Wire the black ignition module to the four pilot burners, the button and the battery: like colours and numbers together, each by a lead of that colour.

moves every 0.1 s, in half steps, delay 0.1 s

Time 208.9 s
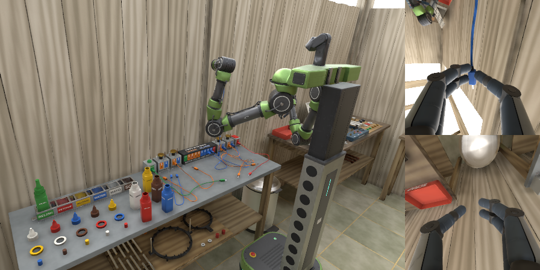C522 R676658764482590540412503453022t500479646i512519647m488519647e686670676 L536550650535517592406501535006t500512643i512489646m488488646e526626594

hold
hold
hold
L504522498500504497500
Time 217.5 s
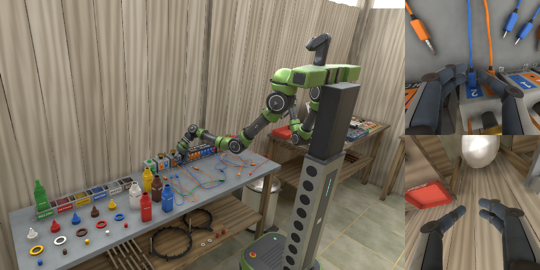C522 R676658764482590540412503453022t500479646i512519647m488519647e686670675 L474714647489599490415485449021t500519645i512481647m488480647e564658610

L503488497m500501500
L509466495
L530452488t500503501i500501500
L562448484504502498500t500500501
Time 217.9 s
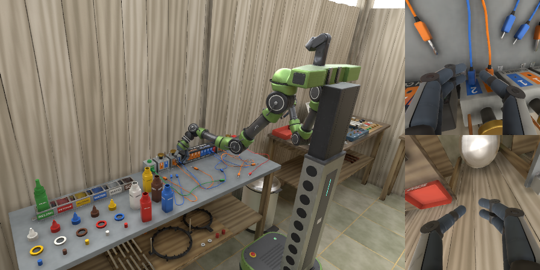C522 R676658764482590540412503453022t500479646i512519647m488519647e686670675 L475709646489599490415485449023t500521645i512481647m488481647e566660609

L596462480507506495500t500499500
L623478481509508495500
L636492484511510493500
L644498488512510492500
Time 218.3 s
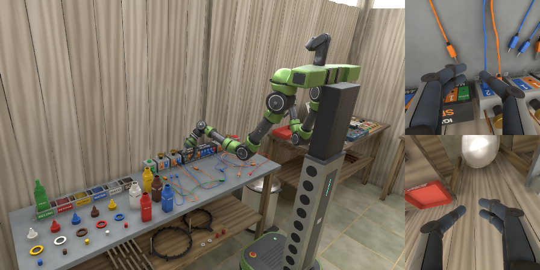C522 R676658764482590540412503453022t500479646i512519647m488519647e686670675 L494704644491599495413490452022t500521646i512481647m488481647e580668601

L642500489512510492500
L644500491512510492500
L642502489510510490500
L644502488510510490500
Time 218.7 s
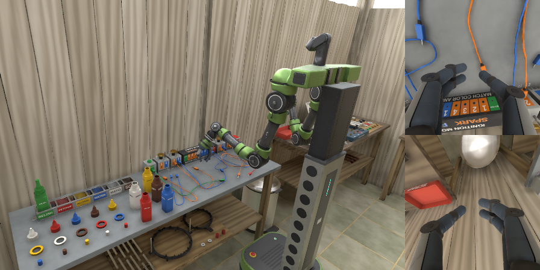C522 R676658764482590540412503453022t500479646i512519647m488519647e686670676 L519704642495600503410497457022t500520645i512481647m488481647e597674589

L635502489510508490500
L624500490510508490500
L599500492508506493500
L569500494505504494500
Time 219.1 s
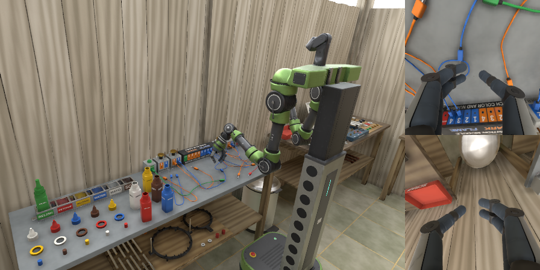C522 R676658764482590540412503453022t500479646i512519647m488519647e686670676 L541704641500600509408503462022t500520645i512481647m488481647e608675577

L539502496
hold
L506500499
hold
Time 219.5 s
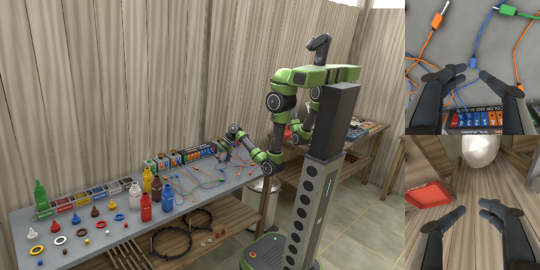C522 R676658764482590540412503453022t500479646i512519647m488519647e686670676 L546705640501600510407505462022t500520645i512481647m488481647e610675575

hold
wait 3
L500500500
hold
hold
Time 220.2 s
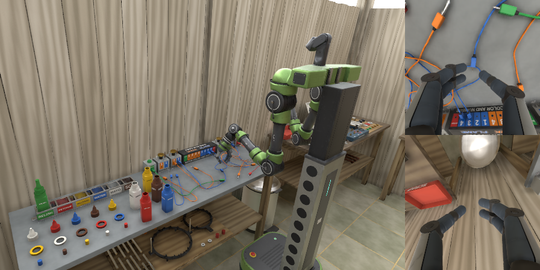C522 R676658764482590540412503453022t500479646i512519647m488519647e686670676 L546705641502600510407505462022t500520645i512481647m488481647e610675575

hold
L501514498500502500500
L501532498
L501552498
L501560498500502500500
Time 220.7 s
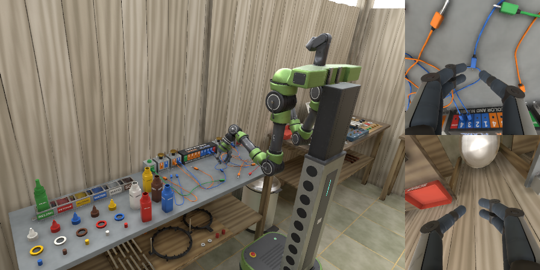C522 R676658764482590540412503453022t500479646i512519647m488519647e686670676 L546708641502600509407505463022t500520645i512481647m488481647e610675574

L501560498
L501554498
L501544498
L500534497
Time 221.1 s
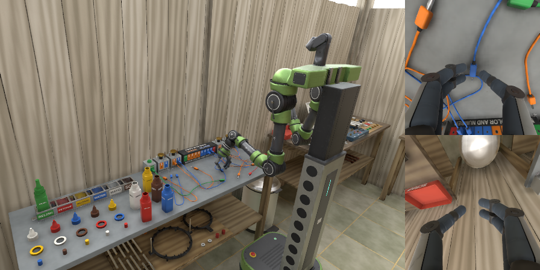C522 R676658764482590540412503453022t500479646i512519647m488519647e686670676 L546719641502600509407505464022t500520645i512481647m488481647e612674572

L500520497
hold
L501504498
hold
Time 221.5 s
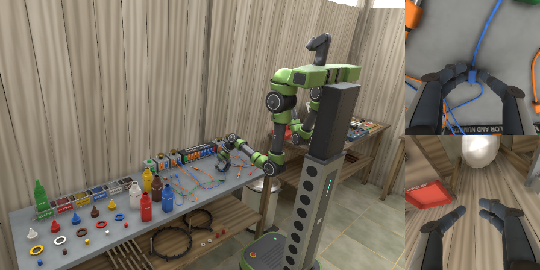C522 R676658764482590540412503453022t500479646i512519647m488519647e686670676 L546721641501600509407505464021t500520645i512481647m488481647e612674572

hold
Lt500496501i500505500m500506500
hold
Lt500496500i500505500m500506499
Lt500494500i500505500m500506500
